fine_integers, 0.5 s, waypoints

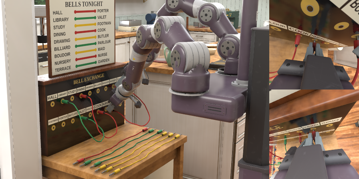R 606 -177 226, 70 11 -71, 2 -99 -13, 12. L 608 -113 126, 69 -25 -68, -1 -94 34, 12. Base. Camera -532 1379 646, 55 -81 -22, -83 -56 1
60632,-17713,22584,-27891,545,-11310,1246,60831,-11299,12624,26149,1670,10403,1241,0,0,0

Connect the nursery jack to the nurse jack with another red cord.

62795,-17697,22784,-27795,550,-11532,0,62995,-11283,12824,26032,1771,10570,26,52,28,0
